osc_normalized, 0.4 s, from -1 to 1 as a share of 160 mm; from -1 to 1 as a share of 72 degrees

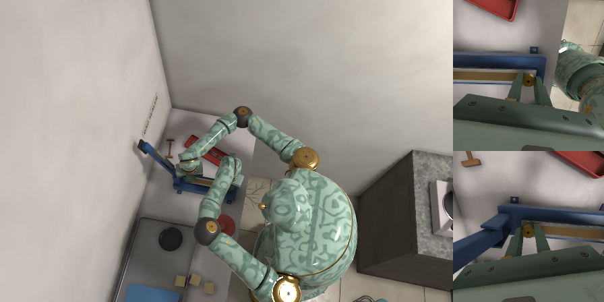R 578 -147 86, 6 0 -100, -94 -35 -5, 24. L 402 -156 86, 0 -1 -100, -99 14 0, 23. Base. Camera 313 366 1494, 9 -44 -90, -97 -25 2

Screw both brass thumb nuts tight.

[0.003, -0.001, 0.005, 0.047, 0.004, -0.662, 1.00, 0.000, -0.003, 0.000, -0.001, -0.004, -0.664, 1.00, 0.000, 0.000, 0.000]
